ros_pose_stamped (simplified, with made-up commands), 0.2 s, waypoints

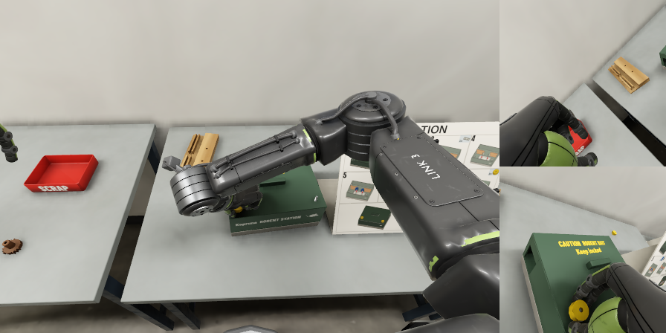R 410 -47 118, 1 0 -100, 60 -80 1, 22, tips 14 27 125, 25 64 126, 6 63 125, -10 43 56, -22 42 51. L 434 332 333, 0 0 -100, -94 34 0, 11, tips 15 -29 124, 15 -65 126, 6 -44 74, -10 -40 66, -21 -39 59. Base. Camera 100 -12 628, 64 -13 -76, -20 -98 0
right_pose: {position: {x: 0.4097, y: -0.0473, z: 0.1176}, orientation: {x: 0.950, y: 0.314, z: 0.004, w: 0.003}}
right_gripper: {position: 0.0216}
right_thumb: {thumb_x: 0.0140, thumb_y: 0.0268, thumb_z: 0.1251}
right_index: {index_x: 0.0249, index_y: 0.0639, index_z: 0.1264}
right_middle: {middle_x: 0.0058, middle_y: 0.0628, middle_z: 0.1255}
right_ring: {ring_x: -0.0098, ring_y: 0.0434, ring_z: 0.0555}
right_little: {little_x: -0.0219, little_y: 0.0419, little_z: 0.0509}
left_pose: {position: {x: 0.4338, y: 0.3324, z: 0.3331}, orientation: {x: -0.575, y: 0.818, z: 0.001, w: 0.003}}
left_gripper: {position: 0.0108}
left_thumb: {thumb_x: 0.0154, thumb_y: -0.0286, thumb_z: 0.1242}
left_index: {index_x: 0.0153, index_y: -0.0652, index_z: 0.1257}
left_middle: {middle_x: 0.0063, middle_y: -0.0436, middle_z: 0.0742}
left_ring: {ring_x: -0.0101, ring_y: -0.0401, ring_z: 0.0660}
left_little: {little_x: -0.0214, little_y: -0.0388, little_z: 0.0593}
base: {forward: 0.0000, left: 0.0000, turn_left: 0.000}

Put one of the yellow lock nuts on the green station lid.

right_pose: {position: {x: 0.4101, y: -0.0474, z: 0.1178}, orientation: {x: 0.949, y: 0.315, z: 0.004, w: 0.003}}
right_gripper: {position: 0.0066}
right_thumb: {thumb_x: 0.0160, thumb_y: 0.0289, thumb_z: 0.1243}
right_index: {index_x: 0.0250, index_y: 0.0625, index_z: 0.1265}
right_middle: {middle_x: 0.0057, middle_y: 0.0606, middle_z: 0.1247}
right_ring: {ring_x: -0.0099, ring_y: 0.0429, ring_z: 0.0557}
right_little: {little_x: -0.0214, little_y: 0.0416, little_z: 0.0511}
left_pose: {position: {x: 0.4335, y: 0.3312, z: 0.3336}, orientation: {x: -0.575, y: 0.818, z: 0.001, w: 0.003}}
left_gripper: {position: 0.0104}
left_thumb: {thumb_x: 0.0154, thumb_y: -0.0284, thumb_z: 0.1242}
left_index: {index_x: 0.0151, index_y: -0.0653, index_z: 0.1257}
left_middle: {middle_x: 0.0063, middle_y: -0.0435, middle_z: 0.0741}
left_ring: {ring_x: -0.0102, ring_y: -0.0400, ring_z: 0.0658}
left_little: {little_x: -0.0207, little_y: -0.0389, little_z: 0.0585}
base: {forward: 0.0001, left: 0.0000, turn_left: 0.000}
